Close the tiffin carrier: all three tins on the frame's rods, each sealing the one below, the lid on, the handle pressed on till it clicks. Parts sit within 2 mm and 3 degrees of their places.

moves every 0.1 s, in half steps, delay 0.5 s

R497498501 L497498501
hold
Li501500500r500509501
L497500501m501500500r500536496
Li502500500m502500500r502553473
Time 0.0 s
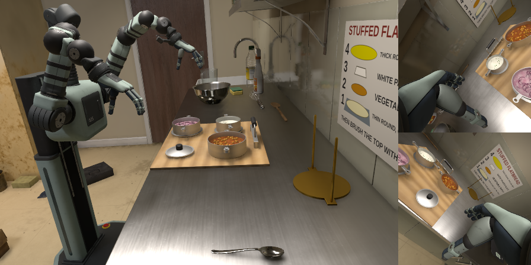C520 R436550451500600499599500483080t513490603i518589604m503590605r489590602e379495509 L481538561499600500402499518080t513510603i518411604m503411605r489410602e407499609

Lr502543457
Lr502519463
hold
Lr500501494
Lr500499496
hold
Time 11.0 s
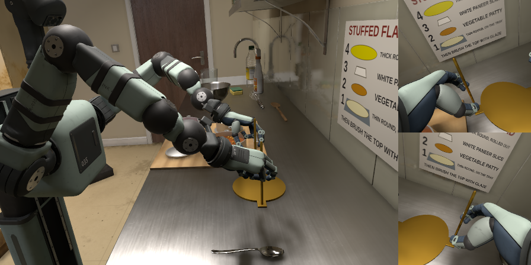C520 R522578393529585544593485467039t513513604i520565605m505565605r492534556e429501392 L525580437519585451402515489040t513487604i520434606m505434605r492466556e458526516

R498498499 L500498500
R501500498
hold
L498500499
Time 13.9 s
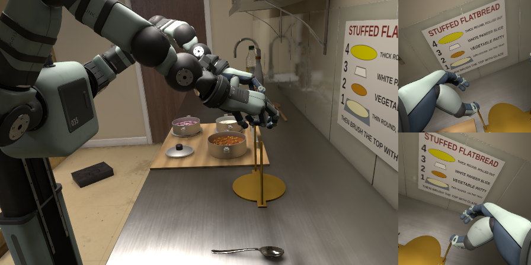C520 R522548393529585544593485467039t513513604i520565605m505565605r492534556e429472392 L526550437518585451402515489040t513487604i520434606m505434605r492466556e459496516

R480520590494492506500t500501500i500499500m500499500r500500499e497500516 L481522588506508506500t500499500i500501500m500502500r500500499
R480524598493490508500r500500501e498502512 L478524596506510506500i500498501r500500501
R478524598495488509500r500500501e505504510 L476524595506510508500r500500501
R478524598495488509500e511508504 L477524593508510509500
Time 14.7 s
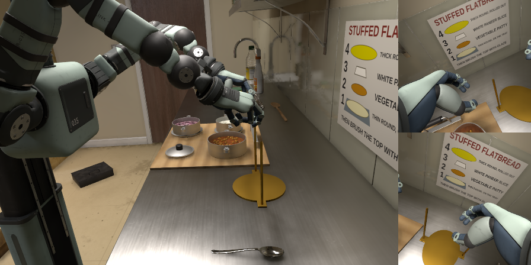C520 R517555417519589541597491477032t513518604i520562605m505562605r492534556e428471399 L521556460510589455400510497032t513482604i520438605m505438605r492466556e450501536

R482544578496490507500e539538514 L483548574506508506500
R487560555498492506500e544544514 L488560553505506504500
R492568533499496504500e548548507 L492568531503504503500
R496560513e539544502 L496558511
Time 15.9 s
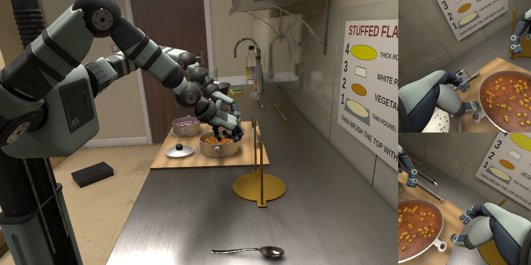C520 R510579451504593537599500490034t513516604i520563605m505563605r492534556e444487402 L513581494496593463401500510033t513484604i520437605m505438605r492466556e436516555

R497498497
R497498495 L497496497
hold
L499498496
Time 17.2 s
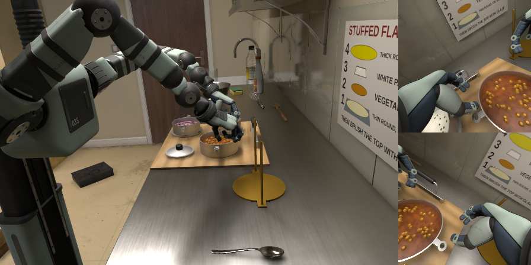C520 R509579452504593537599500489034t513516604i520563605m505563605r492534556e442485403 L512580494496593463401500511033t513484604i520437605m505438605r492466556e434517557

hold
hold
hold
L498498499
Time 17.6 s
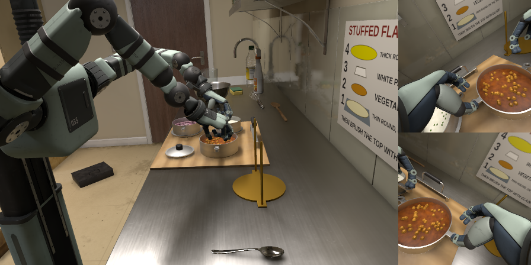C520 R503579454505593537599500487034t513516604i520563605m505563605r492534556e443486401 L507580497495593462401500513033t513484604i520437605m505438605r492466556e431519559

hold
L499500502
hold
hold
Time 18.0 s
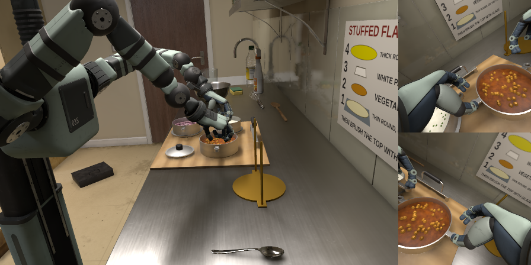C520 R504579454505593537599500487034t513516604i520563605m505563605r492534556e443486402 L507580497495593463401500513033t513484604i520437605m505438605r492466556e431519559

hold
R490514499 L494512500
R485530500500502500500 L491528501
R488536498 L491534501502500501500
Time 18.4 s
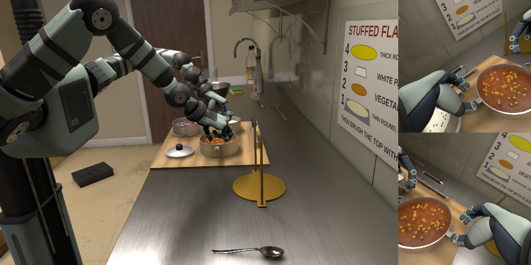C520 R504579454505593537599500487034t513516604i520563605m505563605r492534556e443486402 L507581497495593463401500513033t513484604i520437605m505438605r492466556e430519559

R492532498 L494532500
R494528498 L497526497
R496522499e516522495 L497520497
R499510497 L496510499
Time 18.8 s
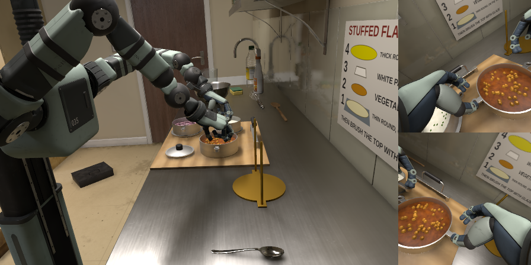C520 R503581454505593537599500487034t513516604i520563605m505563605r492534556e444487403 L507582497495593463401500513033t513484604i520437605m505438605r492466556e430520560

L498504499
L498500499
hold
hold
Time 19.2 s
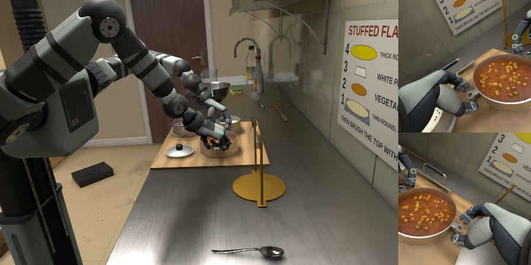C520 R501588455505593537599500487034t513516604i520563605m505563605r492534556e447491403 L506589498495593463401500513033t513484604i520437605m505438605r492466556e431521559

R498500499
Lm500499501
R498500499
R498500499
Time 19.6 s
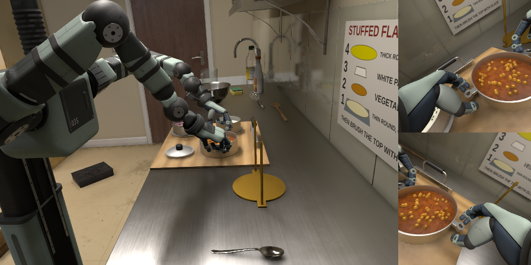C520 R502589454505593537599500486034t513516604i520563605m505563605r492534556e447492403 L506590498495593463401500513033t513484604i520437605m505438605r492466556e431522559

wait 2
Rt500502500i500499500m500499500 Lt500499500i500502500m500503499
Rt500505500i500496500m500496500 Lt500495500i500506500m500506499
Rt500508500i500492500m500492500 Lt500492500i500509500m500509500
Rt500510500i500490500m500490500 Lt500490500i500510500m500511500
Ri500492500m500492500 Lt500490500i500506500m500505500
Rt500504499i500499500m500499500 Lt500497500i500505500m500505500
Rt501509497i499498499m500497498r500500498 Li500503499m499502499
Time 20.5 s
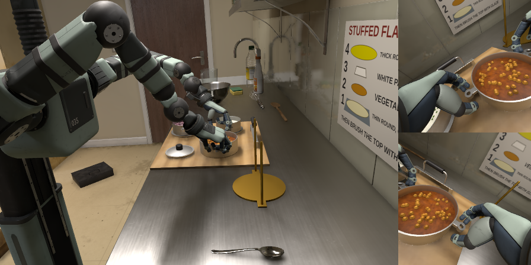C520 R502589455505593537599500486032t513517604i520562605m505562605r492534556e447492403 L506590498495593463401500513032t513483604i520439605m506439605r492466556e431522559

Rt501513495i499495498m500494497 Lt501493497i499506498m499505498r500500498
Rr500500497 Lt501485495i499508497m499507497
Rt500508498 Lt502483494i498509497m500507497r500500497
R496494499r500500498 L498494499t502483494i498510497m500508497
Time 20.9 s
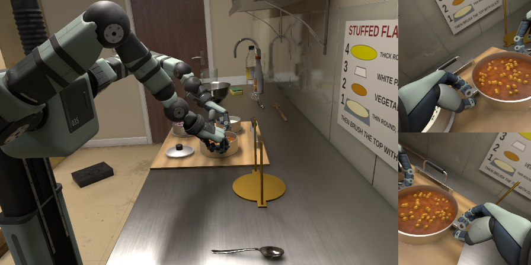C520 R502589455505593537599500486013t513526604i520552605m505553605r492534556e447492403 L506590498495593463401500513013t513474605i520447606m506448605r492466556e431522559

R496482499r500500498 L499482497r500500498
R496466499t501510497r500500498 L497464497r500500498
R499450497 L497448497r500500498
R497436497t501511497i499495499m500494498r500501498 L495436496
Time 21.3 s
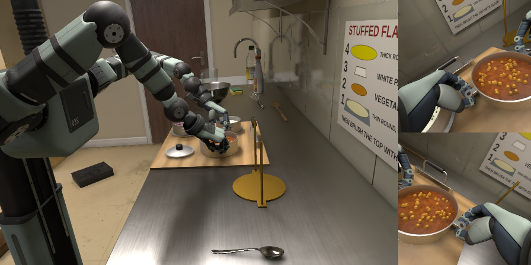C520 R502589455505593537599500486011t513529603i520552605m505553605r492534552e447492403 L506590498495593463401500513010t513473604i520449605m505451605r492466553e431522559

R497416497t501513496i499494499m500493498r500501498 L497418497r500500498
R496400499t501514495i499493498m500492497r500501498 L497400497
R499392497t501515494i499492497r500501498 L497390497
R500392494 L498390493m500507497r500499498e504466489
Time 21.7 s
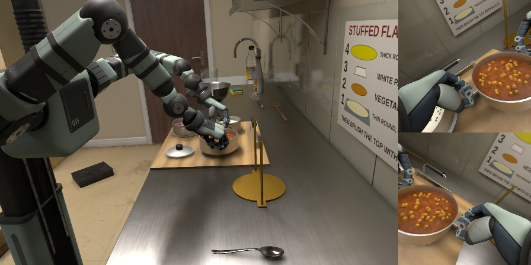C520 R502584455505593537599500486011t513528604i520552605m505553604r492534550e445489402 L506585498495593463401500513010t513473604i520450606m505451605r492466551e430520560

R505398477r500501499 L505398477
R516406455 L514408454
R527428429500498500500 L525428428500498500500
R534450410 L533450410t501483494r500499499
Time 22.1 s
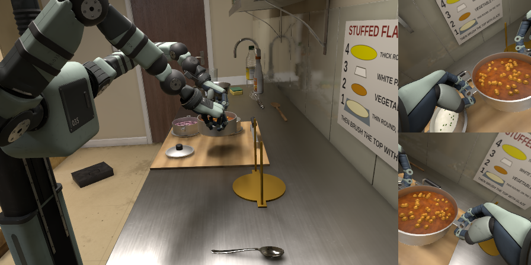C520 R502564455505593537599500486010t513529604i520551605m505552605r491535548e437478398 L506566498495593463401500513010t513473604i520450606m505451605r492466549e428514559

R537470403 L535468402
R539478401500498500500 L537478401501498498500
R537488401 L536488400
R537494401 L536494400
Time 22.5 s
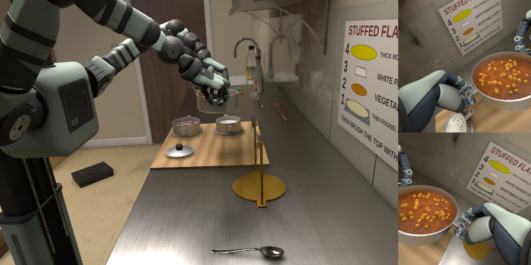C520 R505546446505593537599500487010t513529604i520551605m505552605r491536547e429471388 L509547489495593463401500513010t513473604i520450606m505451605r492465547e433503552

R537498401 L536496400
R538498399502498501500 L536496400e552494409
R537496401 L535496402500498500500e546500407
R533498408 L531500409
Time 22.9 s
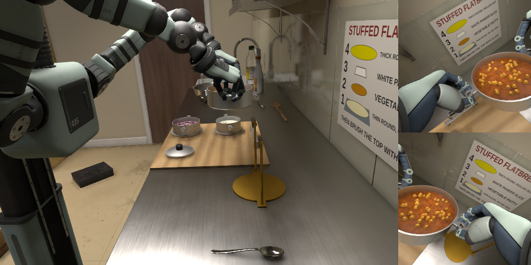C520 R515541423504593537599500488010t513529604i520551605m505552605r491536547e428472375 L519543466495593464401500512010t513473604i520450606m506451605r492464546e445494537

R525508426 L525506426
R519516447 L517516447
R508522473 L508522473499498497500
R502522494 L502524494
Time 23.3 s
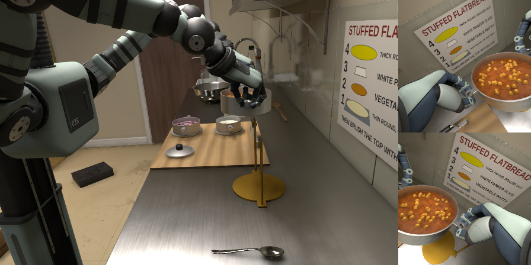C520 R522541405504593538599501489010t513529604i520551605m505552605r491536547e430477365 L526543448495593464401499511010t513473604i520450606m506451605r492464546e455492518

R497514503 L499514504
L496504505
hold
R496498501
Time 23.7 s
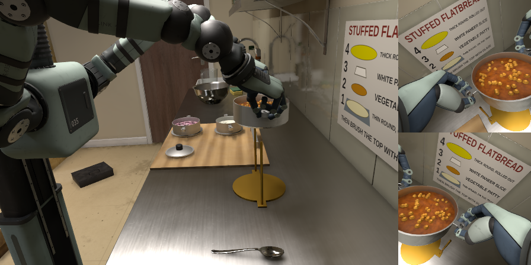C520 R527545392503593538599501489010t513529604i520551605m505552605r491536547e432481360 L531546435496593464401499510010t513473604i520450606m506451605r492464546e459493506

hold
R497498501500498500500
hold
hold
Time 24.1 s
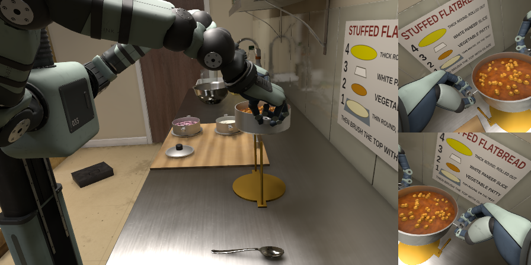C520 R527547392504593538599501489010t513529604i520551605m505552605r491536547e433482360 L531548435496593463400500510010t513473604i520450606m506451605r492464546e460494506

L495498503
hold
hold
hold
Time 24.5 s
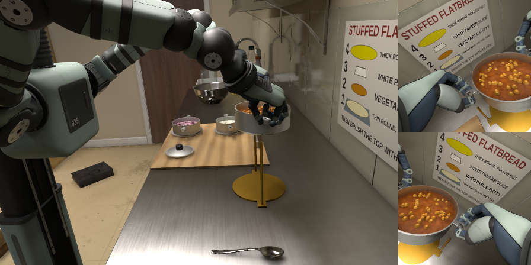C520 R527547392503593538599501489010t513529604i520551605m505552605r491536547e433482360 L531548435496593463400500510010t513473604i520450606m506451605r492464546e460494506

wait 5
R495494503
hold
hold
hold
R491516503 L491516503
R484536505t502514495m499491496 L486534506
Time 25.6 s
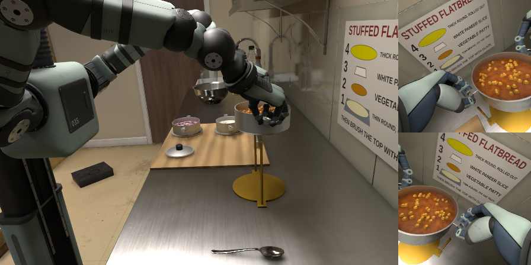C520 R527547392503593538599501490010t513529604i520551605m505552605r491536547e433482360 L531549435496593463400500510010t513473604i520450606m506451605r492464546e460494507

R483544507 L486544506
R487538507 L490538505
R492530504 L492530504
R496522501 L495522503
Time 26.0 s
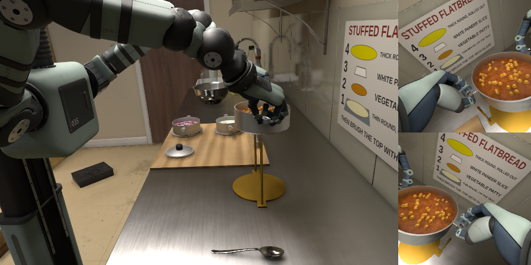C520 R527547392503593538599501489010t513529604i520551605m505552605r491536547e433482360 L531549435497593463400500510010t513473604i520450606m506451605r492464546e460495507

R496518501 L496518501
R496520499 L496520501
R498532499 L497532501
R497548501m500493497 L497548501
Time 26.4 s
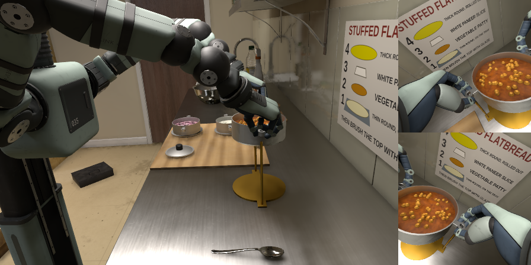C520 R524556393503593537599501490010t513529604i520551605m505552604r491536547e434484358 L528558436496593463400500510010t512473604i520450606m506451605r492464546e461498510

R497560501 L497560501
R497564501 L497564501e519546500
R497566501 L497566501e517546499
R497566501501500498500 L497566501
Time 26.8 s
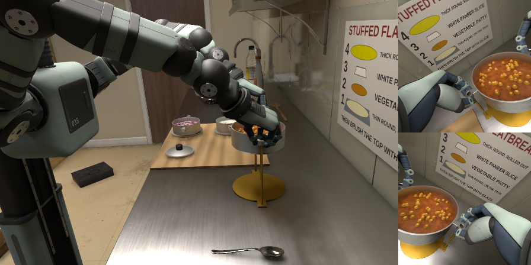C520 R524562393503593538599501490010t513529604i520551605m505552604r491536547e436486358 L528564436496593463400500510010t512473604i520450606m506451605r492464546e463500510

R497562501 L497560501
R497554501 L497554501
R498540499 L497540501t503483494i498510496m499506497
R497526501 L497528501
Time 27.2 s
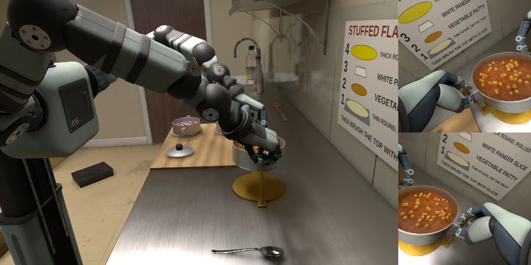C520 R524575393503593537599501490010t513529604i520551605m505552604r491536547e441493357 L528576436496593463400500510010t512473604i520450606m506451605r492464546e466508510

R497512501t500514495 L497512501
hold
hold
hold
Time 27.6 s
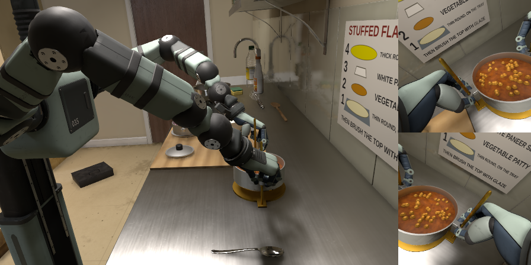C520 R524588393504593538599500490010t513529604i520551605m505552604r491536547e445500357 L528589436496593463400500510010t512473604i520450606m505451605r492464546e468514509

R496498499t500507498i499496499m500496499 L497498501t501491497i499505498m500503499
Rt501500500i500500501m500499500 Lt500501500i500501500m500501500
Rt500499500i500501500m500501500 L497496503i500499500m500499500
R497494497 L496494505
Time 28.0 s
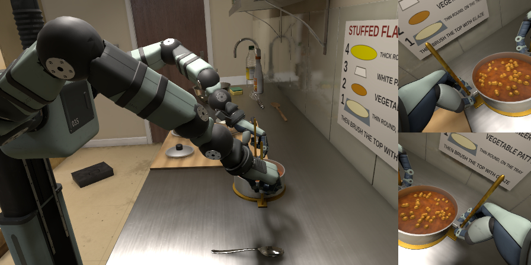C520 R525590393504593538599500490012t513528604i520552605m505552605r491536547e446501357 L528591437497593463400500510011t512474604i519449606m505451605r492464546e468516509

R496480492t500500499i500501499m500501499 L497480510t501500500i500499500m500499500
R495462490t500499500i500501500m500501500 L498460512t500501500i500499500m500499500
R496434492t500495500i500504500m500505500e478470491 L497432510t500505500i499496500m500495500
R497412497t499491500i500509500m500509500r500499504 L496410507t500508500i500492499m500490500r500501504
R496396499t500491500m500507500r500498505 L495394503t500508500i500491499m500489500r500502505
R496392499i500505500r500498506 L497390503t500505500i501494500r500502506e481452500
R498392499m501502501r500499504 L497390501r500501505e480456496
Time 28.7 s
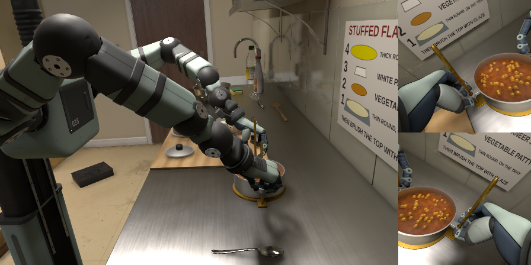C520 R524585391504593537599500490015t513526604i520554605m505554604r491536547e444499356 L529586438497593463400500510015t513476604i519447606m505449605r492464546e467513510

R498400499r500500503 L497396503m501499500r500500504
R497422501r500500502 L497418501
R497446501 L497444501
R498472499 L497472501
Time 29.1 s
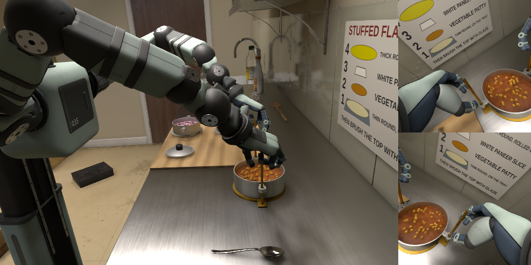C520 R524567391504593538599500490032t513517604i520562605m505561604r492534552e437488356 L528567439497593463400500510032t513483604i519438605m505438605r492466551e463502512

hold
L500498500
hold
hold
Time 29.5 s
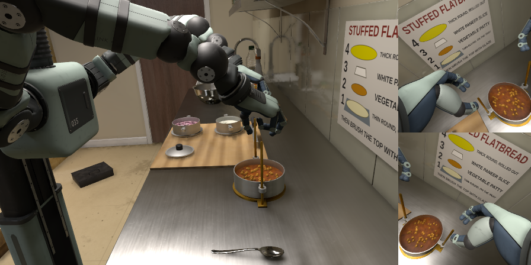C520 R524550391504592538599500489033t513516604i520562605m506563605r492534555e431482357 L528550439496593463400500510034t512484604i520437606m506437605r492466555e459494511

hold
B495505506
R497498501 B485513516
B474523528
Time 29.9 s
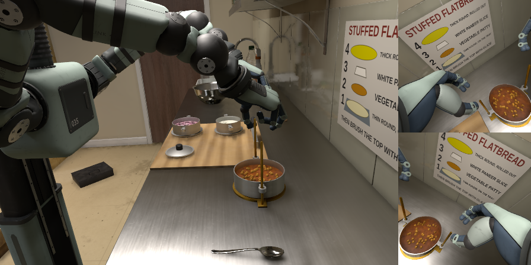C520 R524549391504593538599500490034t513516604i520562605m506563605r492534555e431481357 L529549439496593463400500510034t512484604i520437606m506437605r492466555e459494511

B465530538
B458536546
R493494508498500499500 B453540551
R499500497 B452541552
B453539550
